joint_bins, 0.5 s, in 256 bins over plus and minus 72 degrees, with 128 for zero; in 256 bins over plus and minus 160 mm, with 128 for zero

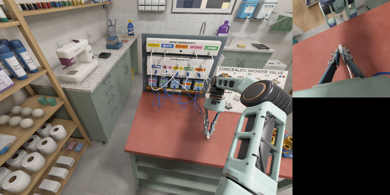R joints 30 64 31 63 -25 101 -170, 474 -131 39, -64 9 -77, 15 99 -1, 13. Torso joints 370. Base. Camera 5 149 636, 76 13 -64, 17 -99 0

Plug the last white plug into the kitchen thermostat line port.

137 118 128 114 151 146 150 0 128 128 128 128
